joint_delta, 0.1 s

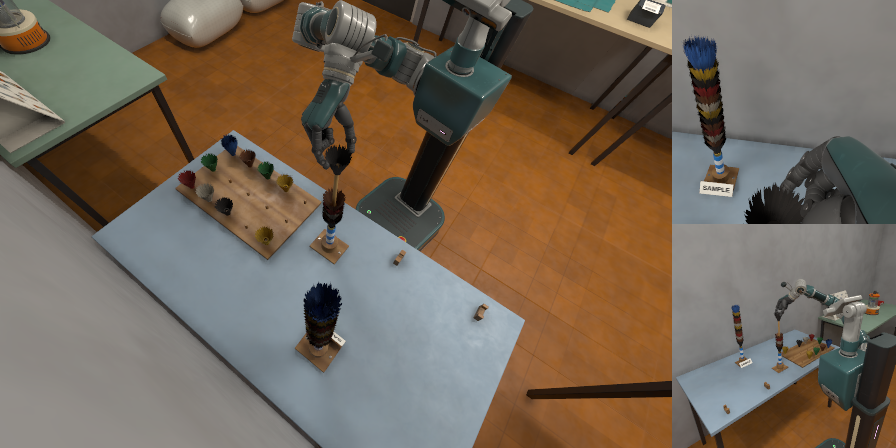R joints 116 27 -76 83 -92 82 -104, 581 40 415, 0 46 -89, 100 -9 -4, 33, tips 15 12 124, 15 77 125, 6 44 69, -10 41 62, -21 39 56. Torso joints 505. Base. Camera 904 331 898, -38 -32 -87, -72 69 6

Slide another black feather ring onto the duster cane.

R476525472557482461530485t500504500i500497499m500500501r500500500l500500500 B500500500
